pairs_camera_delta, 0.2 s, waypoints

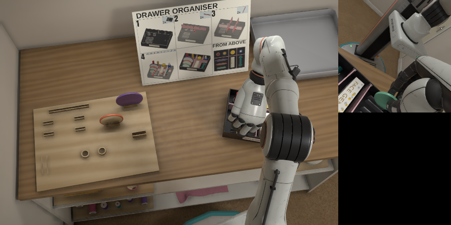R 257 37 1397, -19 38 91, -13 90 -41, 3, tips 21 57 176, 30 82 177, 5 81 176, -14 57 94, -30 56 85. Base. Camera 1391, -1 -41 -91

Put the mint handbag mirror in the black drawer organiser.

position x=+0 y=+1 z=+6 rotation rx=-0.2 ry=+0.1 rz=-0.1 grip=-3 thumb thumb_x=+1 thumb_y=+7 thumb_z=-2 index index_x=+0 index_y=-4 index_z=-1 middle middle_x=+0 middle_y=-3 middle_z=-1 ring ring_x=+0 ring_y=+0 ring_z=+0 little little_x=+0 little_y=+0 little_z=+0 | base forward=+1 left=-1 turn_left=+0.0
